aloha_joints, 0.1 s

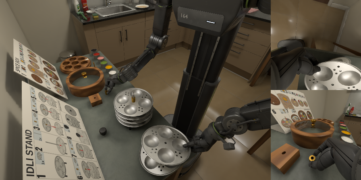R joints -11 10 -9 93 -42 -69 134, 415 -326 24, 57 -9 -82, -15 -99 0, 9, tips 12 19 105, 15 43 106, 5 37 56, -8 34 51, -18 34 46. L joints 60 61 -117 107 29 -20 -143, 415 214 75, 62 -68 -40, 27 -29 92, 0, tips 12 -34 104, 18 -44 103, 5 -46 104, -9 -32 49, -18 -35 43. Torso joints 920. Base. Camera 746 297 632, -50 -55 -67, -72 69 -2
[1.055, 1.072, -2.035, 1.861, 0.500, -0.355, -2.496, 0.00, 0.012, -0.034, 0.104, 0.018, -0.044, 0.103, 0.005, -0.046, 0.104, -0.009, -0.032, 0.049, -0.018, -0.035, 0.043, -0.199, 0.168, -0.157, 1.630, -0.738, -1.212, 2.340, 0.11, 0.012, 0.019, 0.105, 0.015, 0.043, 0.106, 0.005, 0.037, 0.056, -0.008, 0.034, 0.051, -0.018, 0.034, 0.046, 0.920, 0.000, 0.000, 0.000]

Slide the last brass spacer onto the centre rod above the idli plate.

[1.052, 1.075, -2.031, 1.862, 0.494, -0.351, -2.494, 0.00, 0.014, -0.060, 0.091, 0.017, -0.038, 0.100, 0.003, -0.027, 0.091, -0.009, -0.033, 0.049, -0.018, -0.035, 0.043, -0.203, 0.170, -0.153, 1.657, -0.731, -1.226, 2.323, 0.00, 0.014, 0.034, 0.102, 0.015, 0.035, 0.102, 0.005, 0.037, 0.054, -0.009, 0.034, 0.049, -0.018, 0.034, 0.045, 0.921, 0.000, 0.000, 0.000]
